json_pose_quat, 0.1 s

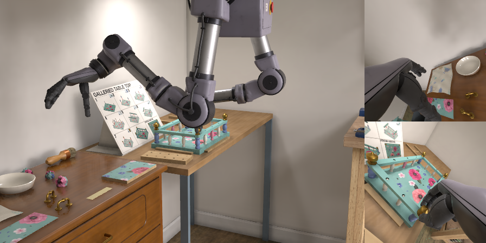R 244 -365 108, 1 0 -100, 5 -100 0, 16, tips 12 30 124, 22 61 125, 5 62 125, -12 43 55, -28 40 50. L 466 288 316, 12 34 -93, -88 -40 -26, 96, tips 15 12 123, 26 -105 124, 5 -106 125, -16 -106 122, -40 -102 103. Base. Camera -279 1528 604, 29 -93 -23, -96 -29 -1
{"right": {"position": [0.244, -0.365, 0.108], "rotation": [0.000, 1.000, 0.023, 0.004], "gripper": 0.016, "thumb": [0.012, 0.030, 0.124], "index": [0.022, 0.061, 0.125], "middle": [0.005, 0.062, 0.125], "ring": [-0.012, 0.043, 0.055], "little": [-0.028, 0.040, 0.050]}, "left": {"position": [0.466, 0.288, 0.316], "rotation": [0.177, -0.837, 0.517, 0.038], "gripper": 0.096, "thumb": [0.015, 0.012, 0.123], "index": [0.026, -0.105, 0.124], "middle": [0.005, -0.106, 0.125], "ring": [-0.016, -0.106, 0.122], "little": [-0.040, -0.102, 0.103]}, "base": [0.000, 0.000, 0.000]}

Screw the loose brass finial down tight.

{"right": {"rotation": [0.000, 1.000, 0.021, 0.004], "gripper": 0.002, "thumb": [0.017, 0.044, 0.119], "index": [0.021, 0.055, 0.123], "middle": [0.005, 0.056, 0.123]}}
